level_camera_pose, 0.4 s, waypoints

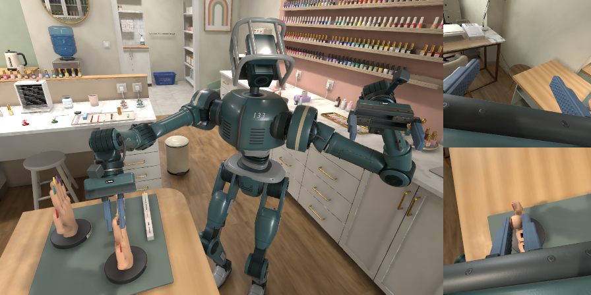R -243 454 454, 19 84 -52, -94 0 -34, 16. L 350 208 470, -36 23 -91, -93 2 37, 110. Base. Camera 652, 2 46 89, 100 -3 0
R439614364519584448406500466016 L587552368464523409407502537110 B500500500

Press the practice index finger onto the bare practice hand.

R439613364519584449406501466034
